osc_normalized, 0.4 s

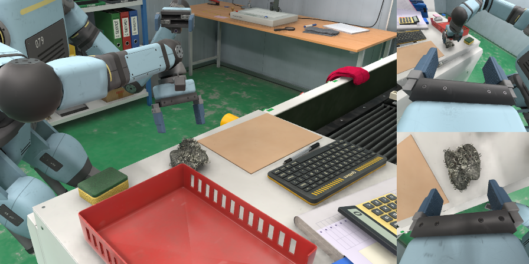R 560 -291 93, 21 -36 -91, -88 -47 -2, 94. L 509 68 260, -1 -100 -7, -100 1 1, 94. Camera 644 -1145 527, -4 88 -47, 100 5 0

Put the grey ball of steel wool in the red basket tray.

[-0.007, -0.034, -0.025, -0.024, 0.008, -0.036, -1.00, 0.000, 0.000, 0.000, 0.000, 0.000, 0.000, -1.00]
